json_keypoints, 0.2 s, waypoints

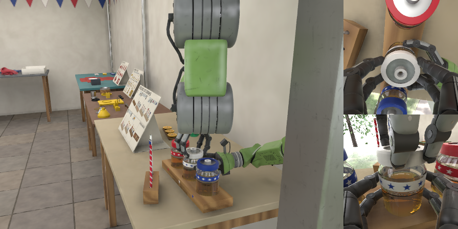R 487 28 68, 16 98 -10, 99 -16 0, 69, tips 18 -40 146, 18 46 146, -18 45 147, -18 -39 146. L 492 32 134, 1 0 -100, 17 -99 0, 54, tips 19 35 146, 18 -36 146, -18 -38 146, -18 37 146. Base. Camera -456 444 543, 91 -32 -25, -33 -94 -1
{"right": {"points": [468.2, -89.5, 80.9, 443.2, 35.4, 68.2, 531.3, 21.2, 68.5], "thumb": [18.2, -39.6, 146.4], "index": [18.4, 45.6, 146.4], "middle": [-18.4, 45.2, 146.5], "ring": [-18.4, -38.8, 146.5]}, "left": {"points": [491.2, 32.2, 253.6, 498.5, -4.3, 133.5, 485.6, 69.1, 133.6], "thumb": [19.3, 34.6, 146.1], "index": [18.4, -35.9, 146.3], "middle": [-18.4, -37.8, 146.1], "ring": [-18.4, 36.8, 146.2]}, "base": [0.0, 0.0, 0.000]}

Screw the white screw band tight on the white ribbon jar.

{"right": {"points": [468.6, -89.8, 81.2, 450.6, 33.9, 68.5, 524.4, 22.1, 68.7], "thumb": [18.3, -13.8, 140.3], "index": [18.4, 7.1, 138.6], "middle": [-18.4, 6.7, 138.7], "ring": [-18.4, -0.9, 135.5]}, "left": {"points": [490.2, 31.6, 249.8, 490.4, 1.7, 129.8, 489.9, 61.5, 129.9], "thumb": [18.9, 10.7, 139.4], "index": [18.4, 0.4, 134.8], "middle": [-18.4, -0.6, 134.6], "ring": [-18.4, 0.7, 134.7]}, "base": [-0.1, 0.1, 0.000]}
